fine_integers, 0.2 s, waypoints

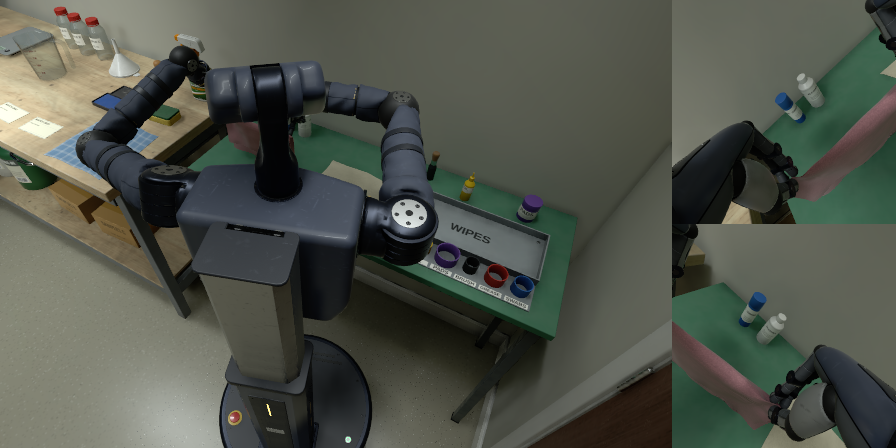R 521 116 163, 1 0 -100, 98 -19 1, 0, tips 16 30 124, 23 44 124, 6 45 125, -10 43 56, -22 42 51. L 587 311 162, 1 -1 -100, -89 46 -1, 0, tips 16 -33 124, 23 -48 125, 7 -45 125, -10 -43 56, -22 -42 51. Base. Camera -417 -159 867, 65 8 -75, 16 -99 3
52107,11571,16314,24246,19900,92,10,1595,2970,12413,2253,4416,12355,576,4542,12467,-1011,4296,5580,-2213,4204,5053,58715,31114,16232,-16267,26853,-126,0,1571,-3312,12368,2285,-4810,12471,658,-4482,12485,-1029,-4315,5612,-2180,-4161,5117,0,0,0

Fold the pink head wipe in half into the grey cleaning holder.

52135,11570,16308,24251,19898,71,0,1589,3905,12159,2152,4117,12257,509,4194,12286,-1029,4318,5578,-2152,4127,5119,58743,31185,16203,-16259,26864,-121,0,1572,-4250,12095,2199,-4498,12317,561,-4138,12237,-1070,-4274,5559,-2138,-4158,5117,-9,0,5
